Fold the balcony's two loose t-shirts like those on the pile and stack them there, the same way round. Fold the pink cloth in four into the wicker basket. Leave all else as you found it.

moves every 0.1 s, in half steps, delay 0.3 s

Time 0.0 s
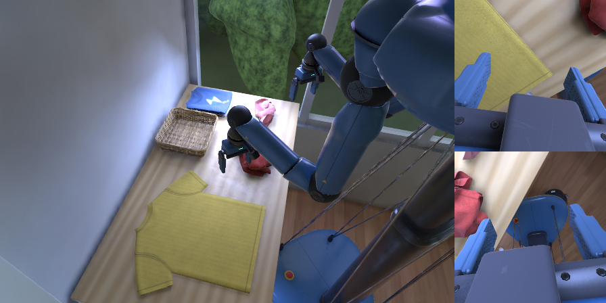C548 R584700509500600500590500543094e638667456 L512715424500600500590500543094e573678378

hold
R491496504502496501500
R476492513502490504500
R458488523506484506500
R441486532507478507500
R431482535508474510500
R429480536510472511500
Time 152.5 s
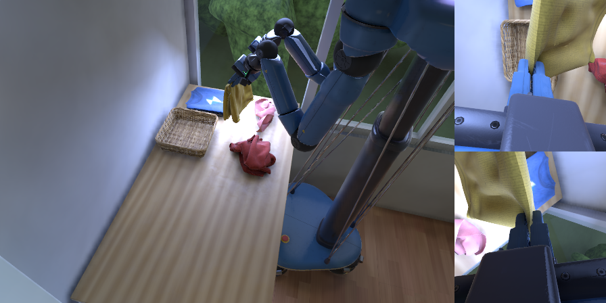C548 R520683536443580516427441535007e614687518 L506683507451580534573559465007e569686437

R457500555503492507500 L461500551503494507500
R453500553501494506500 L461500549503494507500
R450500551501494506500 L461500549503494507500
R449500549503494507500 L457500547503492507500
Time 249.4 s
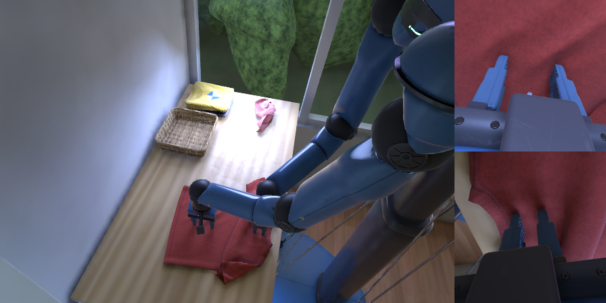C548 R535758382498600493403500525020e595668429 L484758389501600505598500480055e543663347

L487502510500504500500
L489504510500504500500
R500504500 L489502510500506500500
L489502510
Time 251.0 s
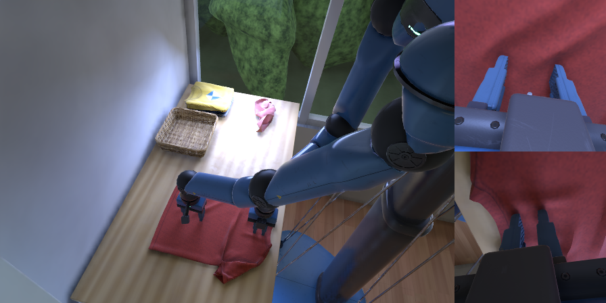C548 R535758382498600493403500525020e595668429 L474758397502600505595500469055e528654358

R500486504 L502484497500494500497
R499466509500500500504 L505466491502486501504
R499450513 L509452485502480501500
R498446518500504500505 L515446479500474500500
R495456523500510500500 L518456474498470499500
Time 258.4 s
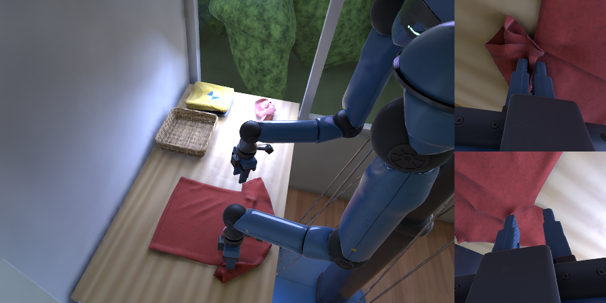C548 R517732423490599495457500590033e602668433 L508756350497597476511524596010e574668327

L500502500
hold
hold
hold
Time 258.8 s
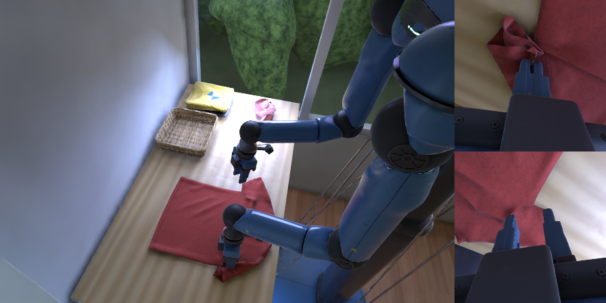C548 R517732423490599495457500590033e602668433 L508756350497597476511524596003e574668327

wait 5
L501490498503496499500
L503480495504492500500
L507474493507486500500
L508470491507480500500
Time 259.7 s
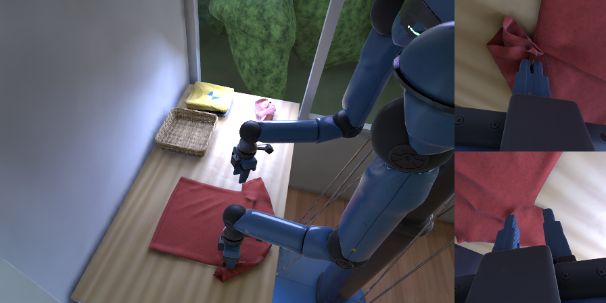C548 R517732423490599495457500590033e602668433 L508756350497597476511524597003e574668328

L507472488509478501500
L507476485509476501500
L508482484510476499500
L508484484509476501500
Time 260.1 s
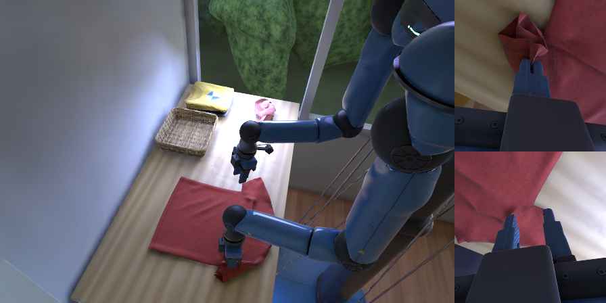C548 R517732423490599495457500590033e602668433 L509750348500598482499518598003e578668326

L508490486508482502500
L506494490506486501500
hold
hold
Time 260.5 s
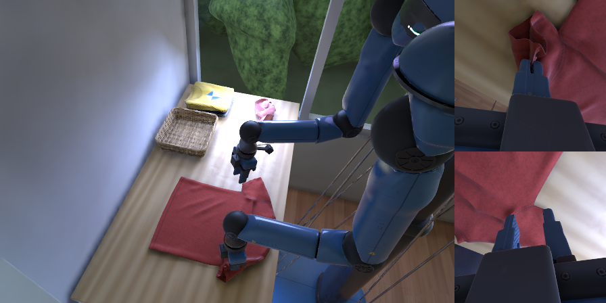C548 R517732423490599495457500590033e602668433 L511746344502599490480510597003e584667326

hold
L498500499
hold
L502500497500496500500
L502500492502490501500
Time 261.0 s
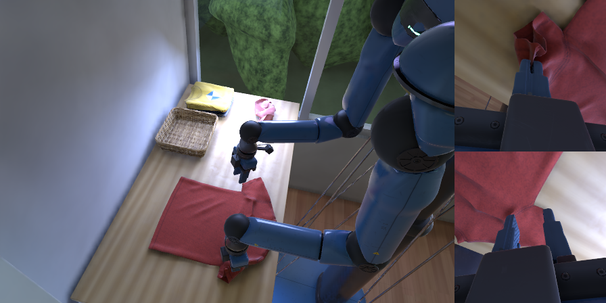C548 R517732423490599495457500590033e602668433 L512746343502600491477509597003e585667326

L503500488503482502500
L506502483503476502500
L507504481504474500500
L507504481504474500500
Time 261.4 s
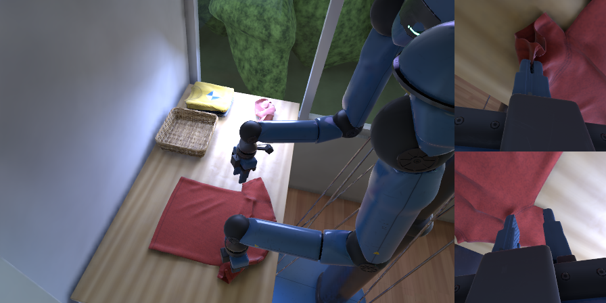C548 R517732423490599495457500590033e602668433 L512746342502600492472508596003e586667326

L508506479503474502500
L508508479502474504500
L509514477501474506500
L509518477501474506500
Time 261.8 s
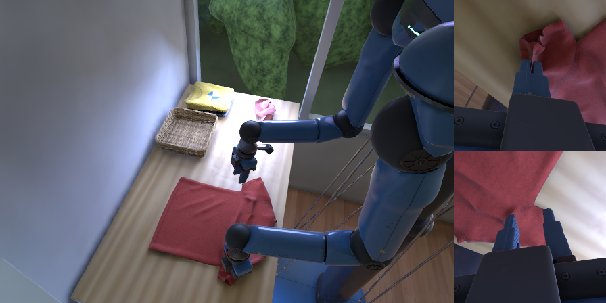C548 R517732423490599495457500590033e602668433 L513747338502600496454505588003e588666327

L509524477500474504500
L508528479499474506500
L508528484499480506500
L506526490498486503514
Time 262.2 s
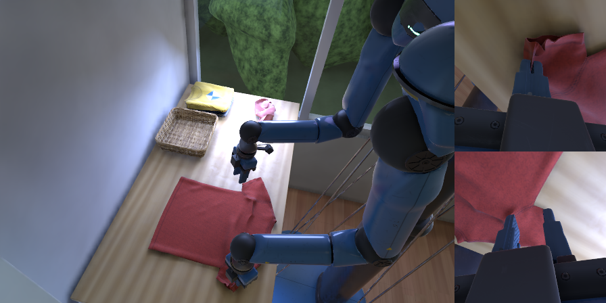C548 R517732423490599495457500590033e602668433 L515750333499600498437501577003e591666329

L504516493497492501500
hold
hold
hold
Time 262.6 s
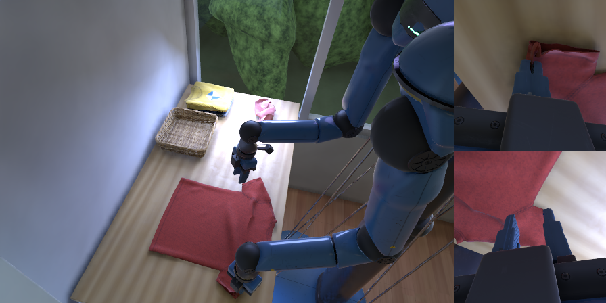C548 R517732423490599495457500590033e602668434 L517756330497600497427500568003e592665330

hold
hold
hold
hold
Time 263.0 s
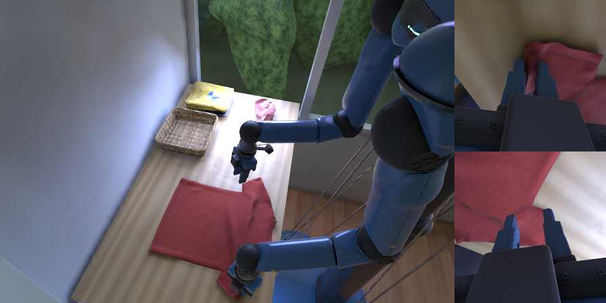C548 R517732423490599495457500590033e602668433 L517756330497600496426501568017e592666330

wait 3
L512500491495498497500
L524498484491498492503
L522488488489502491500
L516474493491506492508
L510454504494510494500
L504438512498512496504
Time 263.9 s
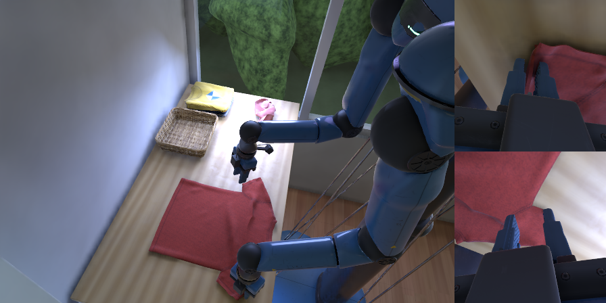C548 R517732423490599495457500590033e602668433 L520756328501600491426506567017e593665330

L497436520503518499500
L492442525508522498504
L486448531511522497500
L479452534510522499500
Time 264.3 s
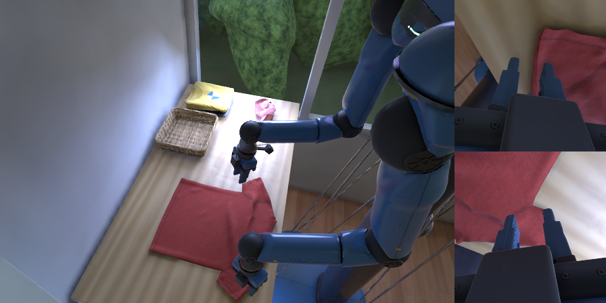C548 R517732423490599495457500590033e602668433 L522745329503599488432511573029e596664328

L481462531507518500500
L485474524506512499500
L493486512
L498496503501502498500
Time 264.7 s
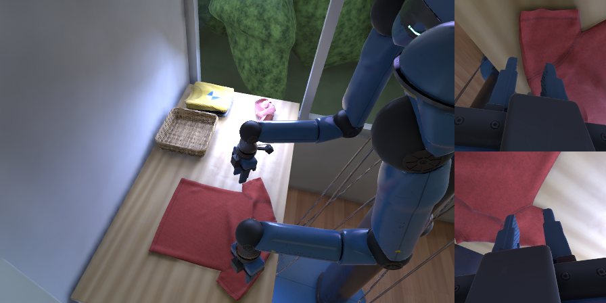C548 R517732423490599495457500590033e602668433 L518734336502600494445506584033e596664326

L500500500
hold
hold
B499497504
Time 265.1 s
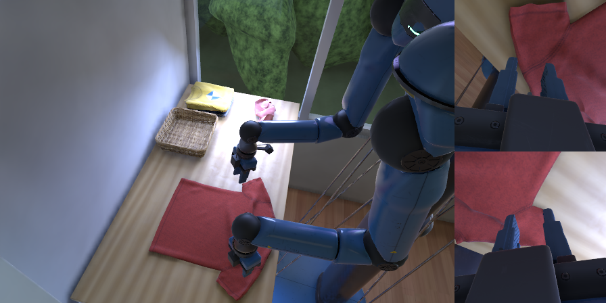C548 R517732423490599495457500590033e602668433 L517731338503600496449505586033e593665326

B497492511
B495486519
B493480527
B491475534
B489470540
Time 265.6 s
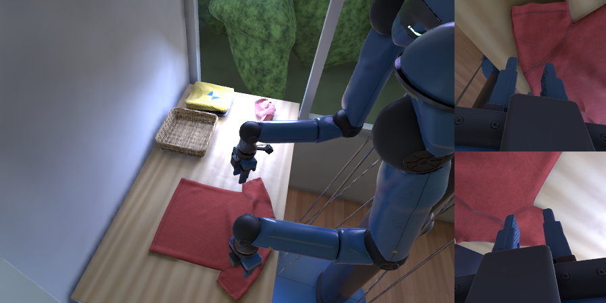C548 R517732423490599495455500589033e602668435 L518732337503600496448505585033e595665327

B488466546
B488462552
B487459557
B486456561
